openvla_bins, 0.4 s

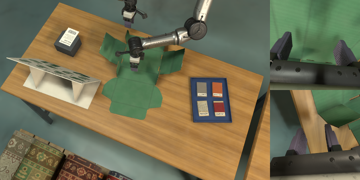R -35 -412 1671, -6 63 77, -33 72 -61, 42. L 6 -165 1582, 2 39 92, 18 -91 38, 94. Base. Camera 1449, -1 -39 -92

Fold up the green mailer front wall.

133 134 152 125 117 115 115 119 140 158 128 132 138 255 128 128 128
